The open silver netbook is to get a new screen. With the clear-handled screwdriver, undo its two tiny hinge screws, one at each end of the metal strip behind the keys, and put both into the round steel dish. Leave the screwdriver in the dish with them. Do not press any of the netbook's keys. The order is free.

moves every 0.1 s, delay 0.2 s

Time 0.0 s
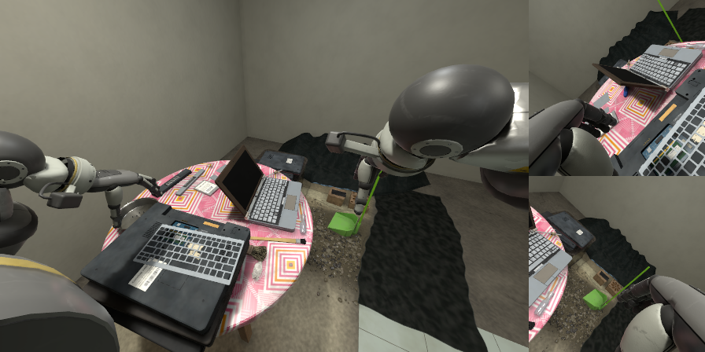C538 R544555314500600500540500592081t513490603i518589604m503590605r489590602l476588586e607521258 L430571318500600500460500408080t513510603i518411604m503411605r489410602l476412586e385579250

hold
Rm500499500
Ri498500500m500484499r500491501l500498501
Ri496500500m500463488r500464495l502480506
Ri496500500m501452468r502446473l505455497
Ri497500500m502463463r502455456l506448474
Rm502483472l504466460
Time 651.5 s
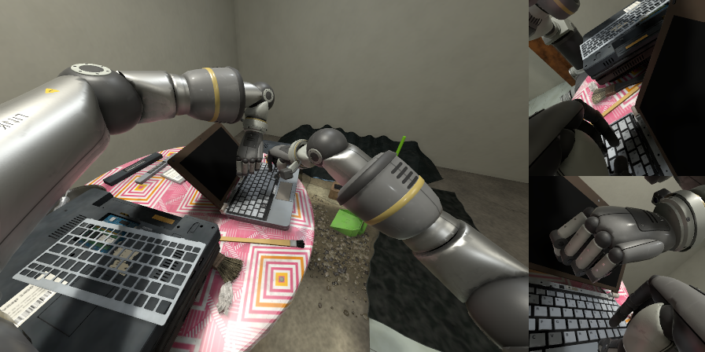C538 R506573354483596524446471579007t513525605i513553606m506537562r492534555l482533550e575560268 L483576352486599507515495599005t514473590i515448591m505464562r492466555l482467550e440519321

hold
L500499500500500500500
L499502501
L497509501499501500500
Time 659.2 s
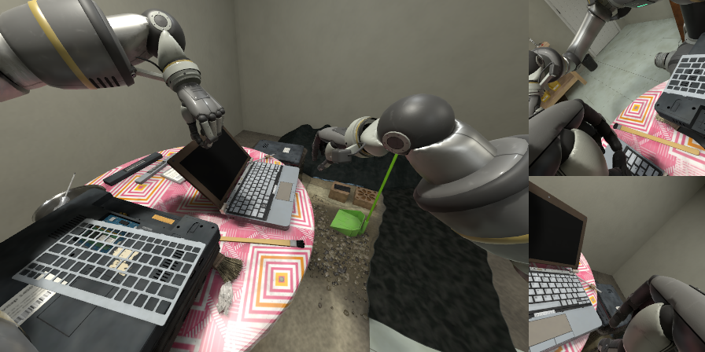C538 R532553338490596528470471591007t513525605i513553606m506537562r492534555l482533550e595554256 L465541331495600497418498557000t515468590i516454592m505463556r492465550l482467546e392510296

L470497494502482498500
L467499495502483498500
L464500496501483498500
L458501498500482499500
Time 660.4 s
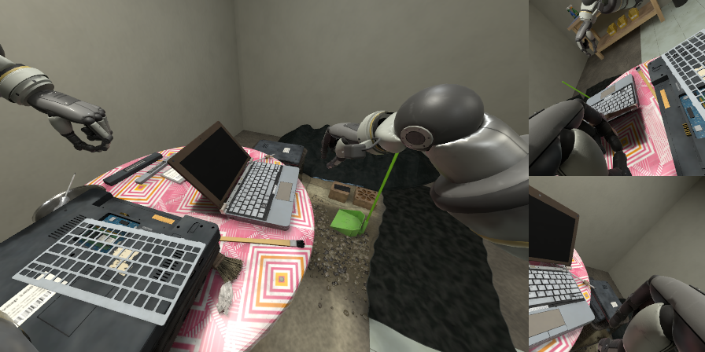C538 R535551337491596528473471592007t513525605i513553606m506537562r492534555l482533550e596554255 L410544330500600499402500482000t515468591i516455592m505464556r492465550l482466545e371537262

L457516505502487502500m500500501
L459522503506493503500
L461529500510499504500e498513478
L468537496513502505500
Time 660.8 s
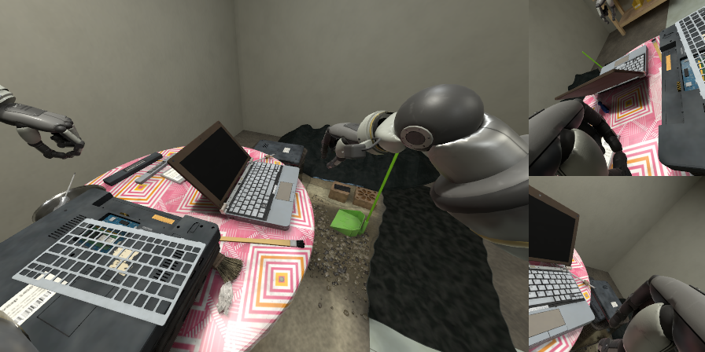C538 R535551337491596528473471592007t513525605i513553606m506537562r492534555l482533550e596554255 L390551332499600502408500461000t515468591i516455591m505463557r492465551l482466546e370543255

L476543493514503506500
L485547493510502504500
L492548495504501502500
L498543498i500502500
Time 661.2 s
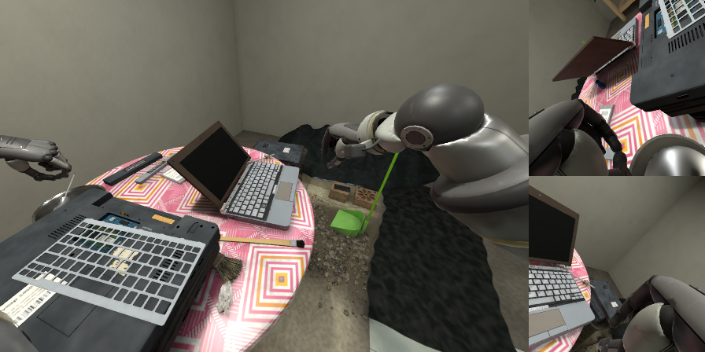C538 R535551337491596528473471592007t513525605i513553606m506537562r492534555l482533550e596554256 L377568331492598521407500464000t515468591i516455591m505463557r492465551l482466546e371552244

L501536499
L502526499
L501518499
L500509500
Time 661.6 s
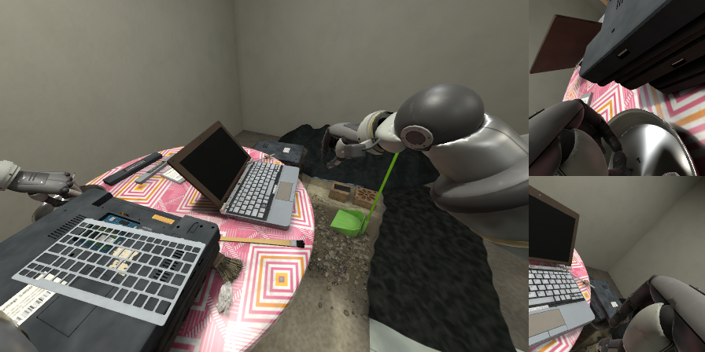C538 R535551337491596528473471592007t513525605i513553606m506537562r492534555l482533550e596554255 L376586330491597522407500464000t515468591i516455592m505463557r492465551l482466546e373557240

L500503500
hold
hold
hold
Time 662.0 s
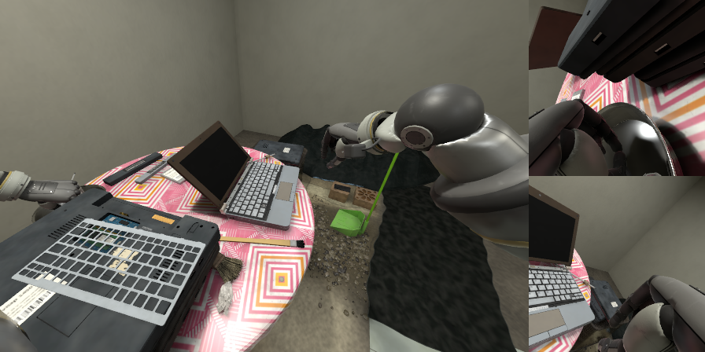C538 R535551337491596528473471592007t513525605i513553606m506537562r492534555l482533550e596554255 L376589330491597522407500464000t515468591i516455592m505463557r492465551l482466546e373558240

hold
R501501500
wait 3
L500501500
L500503500
L500503500
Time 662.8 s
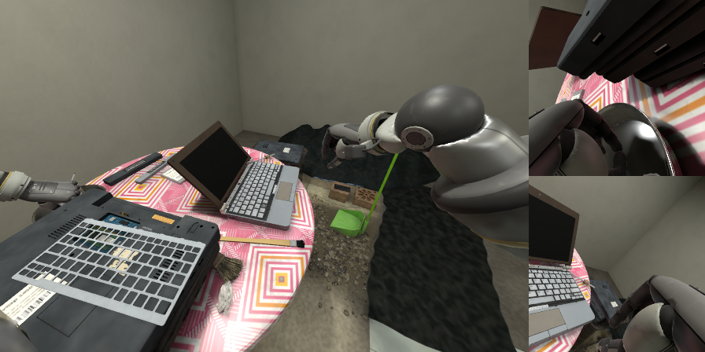C538 R535551337491596528473471592007t513525605i513553606m506537562r492534555l482533550e596554255 L376589330491597522407500464000t515468591i516455592m505463557r492465551l482466546e373558240

L500502500
hold
hold
hold
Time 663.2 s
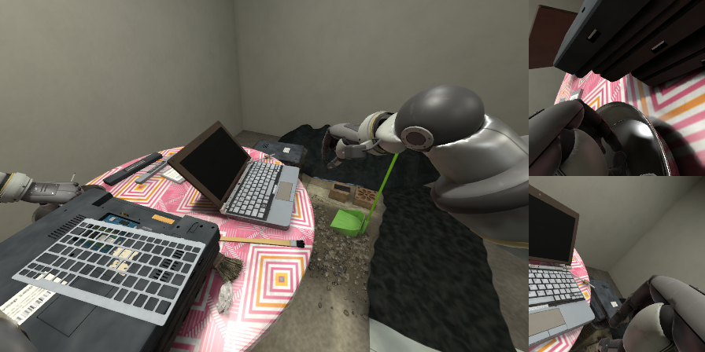C538 R535551337491596528473471592007t513525605i513553606m506537562r492534555l482533550e596554255 L376590330491597522407500464000t515468591i516455592m505463557r492465551l482466546e373558240

Lt500498499i500501499
Lt500501500i500501500
Li500499500
hold
Lt500502500i500496500m500500501r500500501l500500501
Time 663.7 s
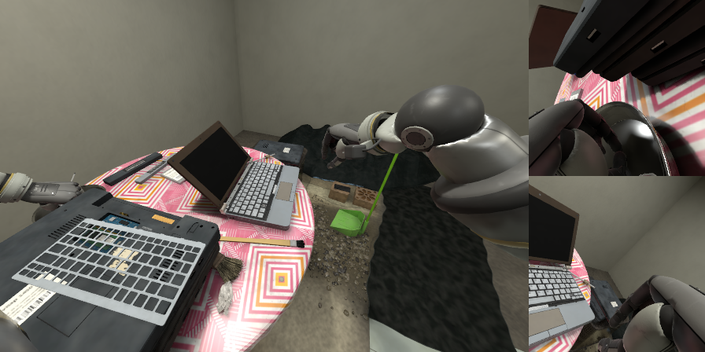C538 R535551337491596528473471592007t513525605i513553606m506537562r492534555l482533550e596554255 L376590330491597522407500464000t514469591i516455592m505463557r492465551l482466546e373558240

Lt500503500i499495500m500500502r500501502
Lm500499503r500501503l500500501
Lt500501499m500500504l500500501
Ll500500501
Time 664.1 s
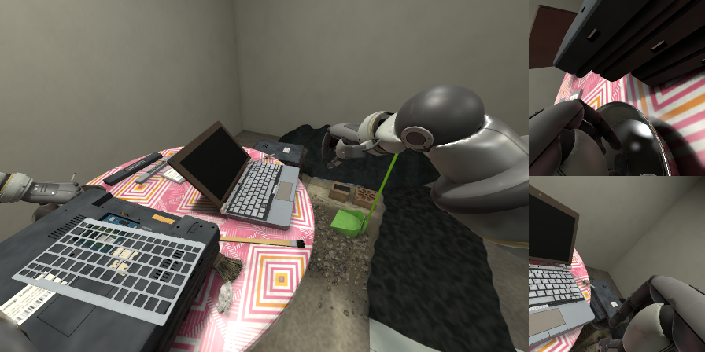C538 R535551337491596528473471592007t513525605i513553606m506537562r492534555l482533550e596554255 L376590330491597522407500464002t514471591i515450592m506463559r492466553l482466547e373558240

Lr500500501l501501502
Lr500500501l501501502
Lr500500501
Lr500500501
L500498500
L500494500
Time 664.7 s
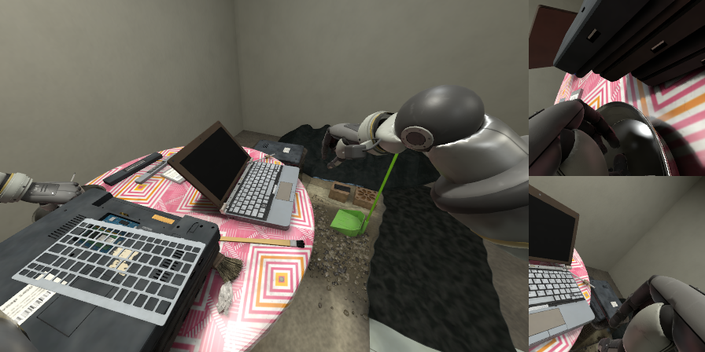C538 R535551337491596528473471592007t513525605i513553606m506537562r492534555l482533550e596554255 L376590330491597522407500464002t514471590i515449592m506463562r492466555l482467549e373558240

L500487500
L500478500m500500501
L498467501
L495457502
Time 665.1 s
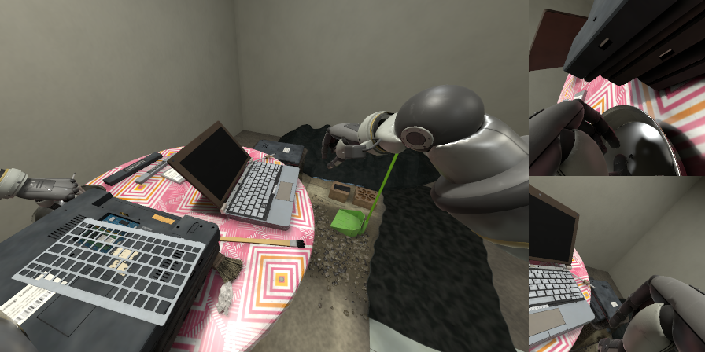C538 R535551337491596528473471592007t513525605i513553606m506537562r492534555l482533550e596554255 L376584330491597522407500464002t514471590i515449592m506464562r492466555l482467549e373557240

L490453504e495482514
L486453507e495478517
L485460507500500500500
L488470506
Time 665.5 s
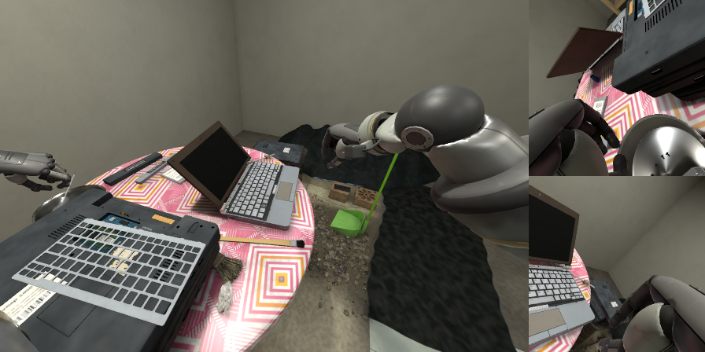C538 R535551337491596528473471592007t513525605i513553606m506537562r492534555l482533550e596554255 L372564331491597522407500464002t514471590i515449592m506464562r492466555l482467549e370549246

L492481504
L496492501
hold
hold
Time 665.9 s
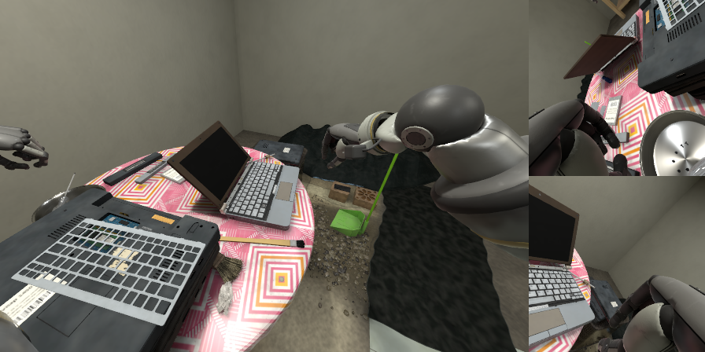C538 R535551337491596528473471592007t513525605i513553606m506537562r492534555l482533550e596554255 L368555333491597522407500464002t514471590i515449592m506464562r492466555l482467549e370545251

hold
hold
hold
hold
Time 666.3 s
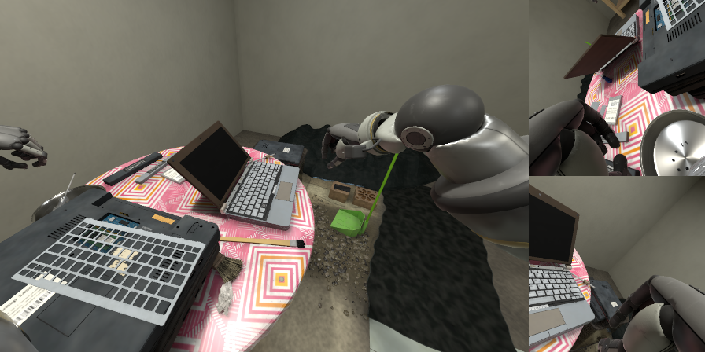C538 R535551337491596528473471592007t513525605i513553606m506537562r492534555l482533550e596554255 L368555333491597522407500464002t514471590i515449592m506464562r492466555l482467549e370545251

hold
hold
hold
hold
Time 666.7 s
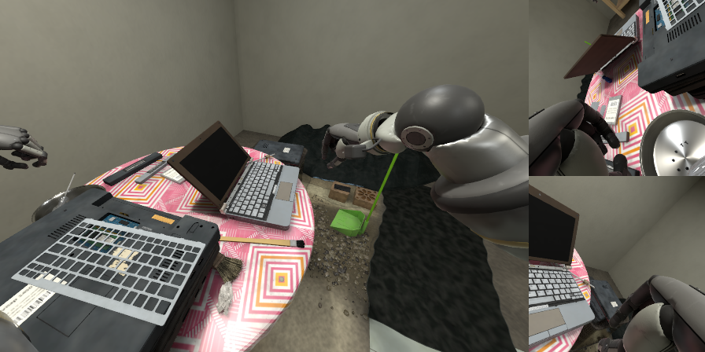C538 R535551337491596528473471592007t513525605i513553606m506537562r492534555l482533550e596554255 L368555333491597522407500464002t514471590i515449592m506464562r492466555l482467549e370545251

done
